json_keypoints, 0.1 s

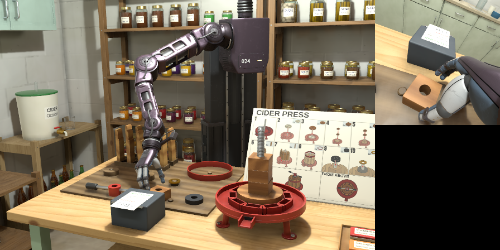R 434 -496 58, 28 21 -94, 61 -80 0, 68, tips 13 -1 104, 20 79 105, 5 80 105, -8 34 55, -18 33 50. Base. Camera 1653 -745 526, -94 28 -22, 29 96 -2
{"arm": {"points": [400.5, -520.9, 171.0, 407.0, -460.7, 58.4, 460.4, -530.9, 58.5], "thumb": [12.7, -1.1, 104.2], "index": [19.7, 79.4, 105.5], "middle": [5.5, 79.8, 105.3], "ring": [-8.3, 33.6, 55.5], "little": [-18.0, 32.8, 49.7]}, "base": [0.0, 0.0, 0.000]}

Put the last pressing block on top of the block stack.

{"arm": {"points": [400.5, -521.2, 153.7, 406.9, -461.1, 41.0, 460.3, -531.5, 41.1], "thumb": [12.8, -1.4, 104.2], "index": [19.7, 79.6, 105.5], "middle": [5.5, 79.1, 105.4], "ring": [-8.3, 33.6, 55.3], "little": [-17.8, 32.8, 49.1]}, "base": [-0.1, 0.1, 0.000]}
